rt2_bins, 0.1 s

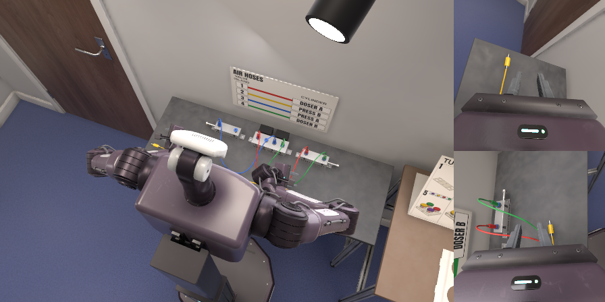R 403 -189 101, 40 -53 -75, -91 -14 -39, 33. L 410 402 91, 30 66 -69, 90 3 43, 33. Base. Camera -203 -240 1642, 37 21 -90, 38 -92 -6

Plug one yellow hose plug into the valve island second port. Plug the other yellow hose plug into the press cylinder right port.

0 123 131 121 118 145 132 179 122 135 122 139 147 129 179 128 128 128
